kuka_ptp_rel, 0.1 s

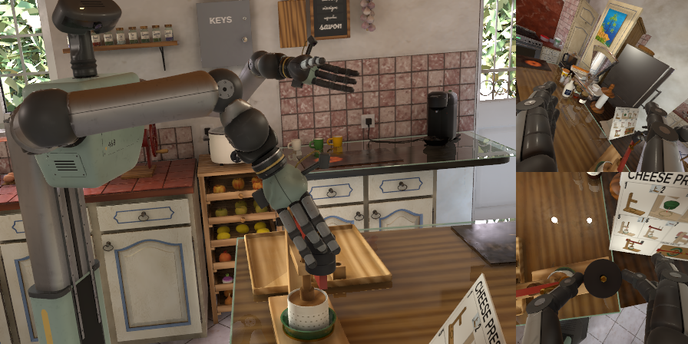R joints 106 54 -101 83 -66 -2 -162, 710 -361 314, 49 8 -87, 21 -98 3, 54, tips 0 -37 145, 23 78 145, 0 35 147, -23 79 145. L joints 66 54 -41 115 -36 -24 -153, 694 147 564, 85 -51 -7, -44 -79 44, 126, tips 0 76 145, 23 -74 147, 0 -74 147, -23 -74 147. Torso joints 910. Base. Camera 846 -1233 675, -26 93 -26, 97 25 -7

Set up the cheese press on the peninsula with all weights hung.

R: GRIP(69.7)
R: SET_index({index_x 0.0, index_y 4.6, index_z -3.3})
R: SET_ring({ring_x 0.0, ring_y 2.2, ring_z -1.3})
